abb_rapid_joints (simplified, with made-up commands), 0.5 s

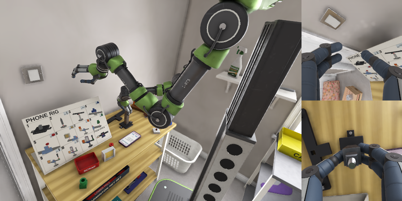R joints -25 21 57 -43 -64 -132, 572 -103 122, -12 -33 -94, -96 27 3, 20, tips 0 -18 144, 12 19 146, -12 19 146. L joints 0 14 117 14 -101 39, 670 223 461, 87 19 -46, -28 -59 -76, 34, tips 0 26 145, 12 -25 146, -12 -25 146. Torso joints 816. Base. Camera 70 772 776, 31 -83 -47, -90 -41 13
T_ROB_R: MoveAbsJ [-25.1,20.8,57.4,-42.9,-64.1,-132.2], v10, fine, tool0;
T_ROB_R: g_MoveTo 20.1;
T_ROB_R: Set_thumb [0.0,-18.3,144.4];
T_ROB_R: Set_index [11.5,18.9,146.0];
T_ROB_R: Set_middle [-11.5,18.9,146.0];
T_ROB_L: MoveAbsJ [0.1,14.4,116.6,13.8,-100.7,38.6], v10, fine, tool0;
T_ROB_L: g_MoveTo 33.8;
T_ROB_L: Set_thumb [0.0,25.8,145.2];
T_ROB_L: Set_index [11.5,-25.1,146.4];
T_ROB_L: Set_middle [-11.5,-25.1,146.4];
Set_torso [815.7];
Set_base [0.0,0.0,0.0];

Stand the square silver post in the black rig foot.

T_ROB_R: MoveAbsJ [-25.1,21.7,54.1,-43.7,-62.2,-130.3], v30, fine, tool0;
T_ROB_R: g_MoveTo 5.3;
T_ROB_R: Set_thumb [0.0,1.8,136.3];
T_ROB_R: Set_index [11.5,1.8,139.9];
T_ROB_R: Set_middle [-11.5,1.9,139.8];
T_ROB_L: MoveAbsJ [0.1,14.4,116.6,13.6,-100.6,38.5], v10, fine, tool0;
T_ROB_L: Set_thumb [0.0,25.9,145.2];
T_ROB_L: Set_index [11.5,-25.0,146.5];
T_ROB_L: Set_middle [-11.5,-25.0,146.5];
Set_base [0.0,-0.1,0.0];
